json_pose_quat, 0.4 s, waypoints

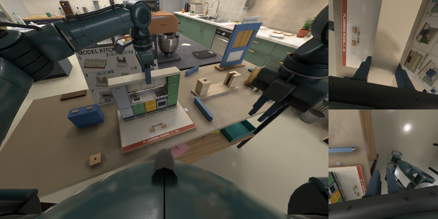R 310 -265 232, 1 0 -100, -87 -50 -1, 16. L 536 77 213, 1 0 -100, 93 36 1, 52. Base. Head 0 47. Camera 109 0 466, 68 0 -73, 0 -100 0
{"right": {"position": [0.310, -0.265, 0.232], "rotation": [0.003, -0.865, 0.502, -0.002], "gripper": 0.016}, "left": {"position": [0.536, 0.077, 0.213], "rotation": [0.006, 0.565, 0.825, 0.003], "gripper": 0.052}, "base": [0.000, 0.000, 0.000], "head": [0.001, 0.819]}

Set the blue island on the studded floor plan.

{"right": {"position": [0.310, -0.265, 0.233]}, "left": {"position": [0.535, 0.077, 0.213], "gripper": 0.068}}
